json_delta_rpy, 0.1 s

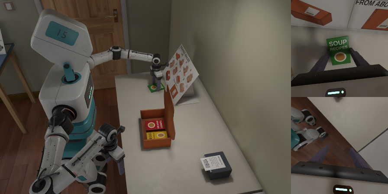R 279 -340 178, 0 0 -100, 71 -71 0, 89. L 548 450 14, 0 0 -100, 32 -95 0, 85. Base. Camera 424 -929 1156, 2 74 -67, 100 -4 -2

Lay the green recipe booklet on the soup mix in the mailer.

{"left": {"grip": 0.63}}
